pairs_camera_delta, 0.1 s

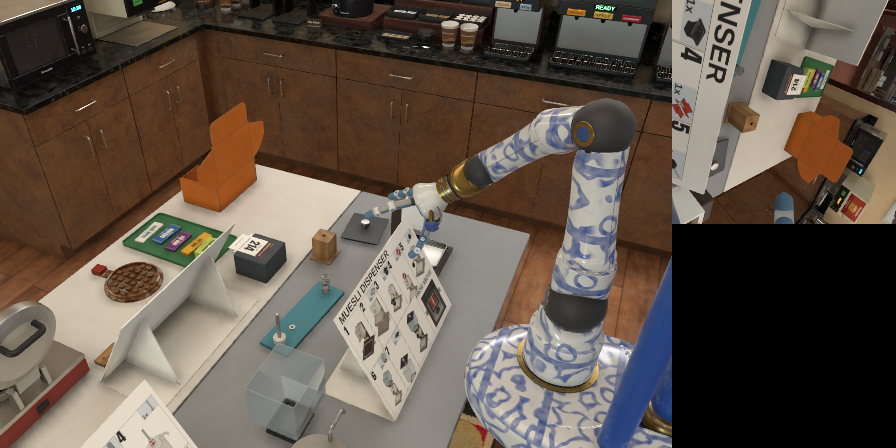R 129 -5 1382, -73 44 51, -54 -84 -4, 142, tips 0 -91 141, 78 45 142, -78 45 142. Base. Camera 1924, -2 -81 -59

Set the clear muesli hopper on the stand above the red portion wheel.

position x=-25 y=+9 z=-17 rotation rx=+4.1 ry=-2.3 rz=-7.7 thumb thumb_x=+0 thumb_y=+0 thumb_z=+0 index index_x=+0 index_y=+0 index_z=+0 middle middle_x=+0 middle_y=+0 middle_z=+0 | base forward=+0 left=+0 turn_left=+0.0
